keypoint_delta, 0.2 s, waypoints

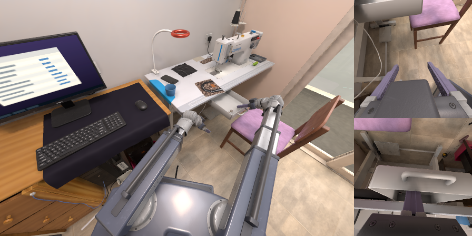R 472 628 646, -40 72 57, -82 0 -58, 0. L 185 650 471, 50 81 31, 54 0 -84, 80. Camera 1316, 0 76 65, 100 0 0

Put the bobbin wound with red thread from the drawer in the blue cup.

R506500492501500500501500500 L500500500500500500500500500
